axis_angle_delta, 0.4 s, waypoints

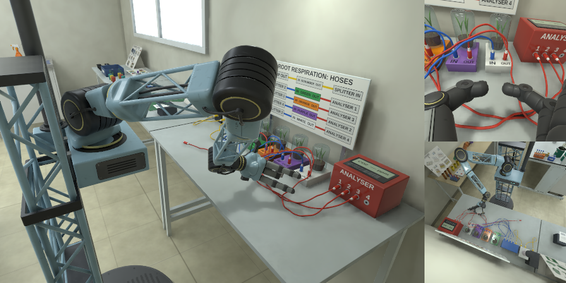R 677 -165 85, 92 -12 -38, -10 -99 6, 22, tips 0 -23 158, 30 124 158, 0 22 160, -30 124 157. Base. Camera -23 -839 659, 46 78 -43, 86 -51 0

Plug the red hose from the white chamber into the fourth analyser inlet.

position: -6.1 0.3 6.2; rotation: 0.11 0.99 0.00 29.0; gripper: 2.1; thumb: 0.0 0.0 0.0; index: 0.0 0.2 -0.1; middle: 0.0 0.0 0.0
base: 0.0 0.0 0.0
